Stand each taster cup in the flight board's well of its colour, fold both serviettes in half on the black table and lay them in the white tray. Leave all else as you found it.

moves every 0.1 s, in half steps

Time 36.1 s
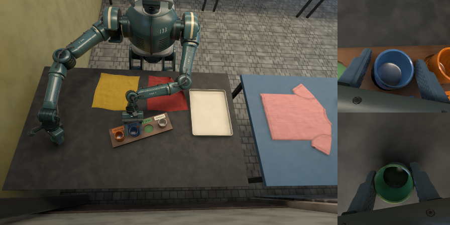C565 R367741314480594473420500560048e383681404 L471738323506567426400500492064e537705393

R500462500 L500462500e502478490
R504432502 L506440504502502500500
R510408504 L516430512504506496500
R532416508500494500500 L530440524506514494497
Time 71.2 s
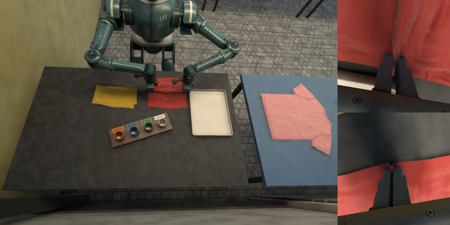C565 R491747401500600500498500600002e416689413 L546747402500600499498501600003e609686442

R498508500
L502510500
hold
hold
R498486494502502502500 L502486494
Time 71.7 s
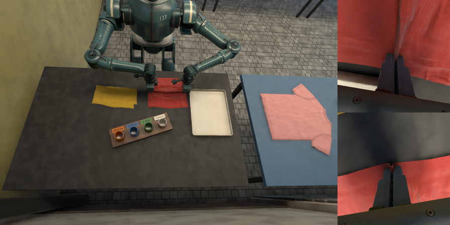C565 R491747401500600500498500600002e416689413 L546747402500600500499500600002e609686442

R498462484 L502462484
R502438472 L500440472
R500430462 L500430462
R501424450 L501424450
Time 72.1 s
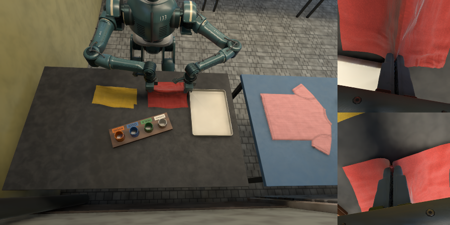C565 R491734395500600501499499600002e417683412 L547734395500600500499500600002e607682440

R501422442 L501422442
R501422440 L499422440
R501422438e514478498 L499422440e470462468
R501430438e530460496 L501430438e480474482
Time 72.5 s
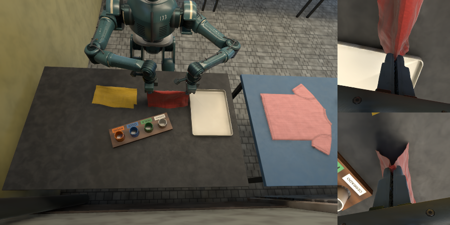C565 R491717382500600501499499600002e421675411 L547717382500600501499499600002e602675433

R501446438500502502500 L501444436e464470470
R501472438 L501474438
R501502444 L501502442
R500532472 L500534472
